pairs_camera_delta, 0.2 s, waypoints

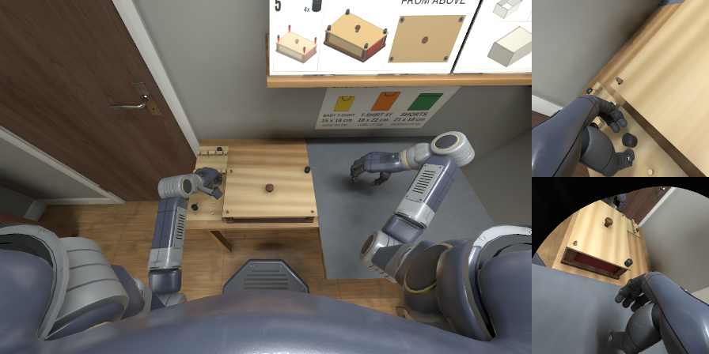R 337 12 657, 0 50 87, -92 -33 19, 42, tips 15 18 124, 21 75 126, 4 76 126, -13 76 122, -27 78 110. L -201 42 760, 0 50 87, -27 83 -48, 34, tips 15 -22 124, 24 -72 125, 6 -71 125, -10 -40 66, -21 -39 59. Base. Head 0 60. Camera 724, 0 -50 -87

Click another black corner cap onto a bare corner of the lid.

R: position x=+0 y=+0 z=+0 grip=-1 thumb thumb_x=+0 thumb_y=+0 thumb_z=+0 middle middle_x=+0 middle_y=+0 middle_z=+0 ring ring_x=+0 ring_y=+0 ring_z=+0 little little_x=+0 little_y=+0 little_z=+0 | L: position x=+0 y=+3 z=+6 rotation rx=+0.1 ry=+0.0 rz=+0.0 grip=-4 thumb thumb_x=+0 thumb_y=-1 thumb_z=+0 index index_x=+0 index_y=+3 index_z=+0 middle middle_x=+0 middle_y=+1 middle_z=+0 ring ring_x=+0 ring_y=+0 ring_z=+1 little little_x=+0 little_y=+0 little_z=+0 | base forward=+0 left=+0 turn_left=+0.0
